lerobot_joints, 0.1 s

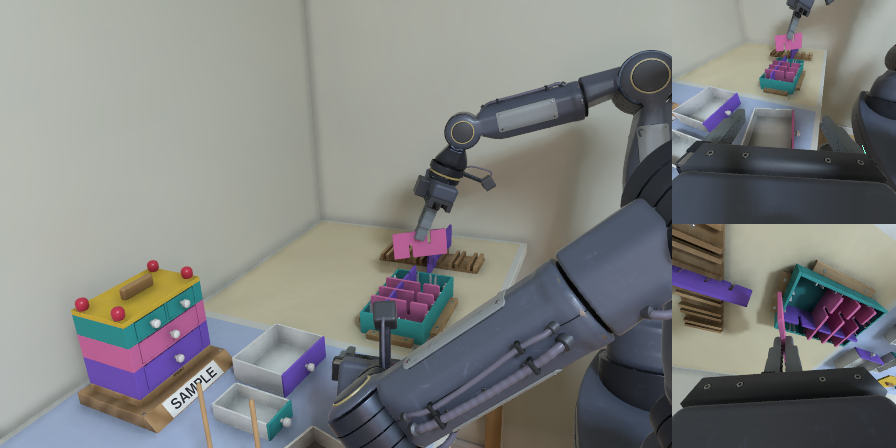R joints 10 8 13 98 -17 55 -15, 483 -249 132, 35 13 -93, -36 93 0, 4. L joints 17 15 -8 109 53 76 47, 419 176 118, 18 -92 -35, -98 -17 -8, 110. Torso joints 351. Base. Camera 256 737 530, 36 -87 -34, -93 -37 -6
{"right_j1.pos": 10.1, "right_j2.pos": 7.7, "right_j3.pos": 13.1, "right_j4.pos": 98.5, "right_j5.pos": -17.2, "right_j6.pos": 54.9, "right_j7.pos": -14.6, "right_grip.pos": 3, "left_j1.pos": 16.5, "left_j2.pos": 15.0, "left_j3.pos": -7.7, "left_j4.pos": 109.3, "left_j5.pos": 52.6, "left_j6.pos": 76.2, "left_j7.pos": 46.8, "left_grip.pos": 100, "t1.pos": 351.1, "forward.pos": 0.0, "left.pos": 0.0, "turn_left.pos": 0.0}

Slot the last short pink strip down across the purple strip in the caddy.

{"right_j1.pos": 4.2, "right_j2.pos": 6.6, "right_j3.pos": 13.0, "right_j4.pos": 103.0, "right_j5.pos": -25.6, "right_j6.pos": 51.8, "right_j7.pos": 8.4, "right_grip.pos": 0, "left_j1.pos": 16.5, "left_j2.pos": 15.0, "left_j3.pos": -7.7, "left_j4.pos": 109.3, "left_j5.pos": 52.7, "left_j6.pos": 76.2, "left_j7.pos": 46.8, "left_grip.pos": 100, "t1.pos": 351.1, "forward.pos": 0.0, "left.pos": 0.0, "turn_left.pos": 0.0}
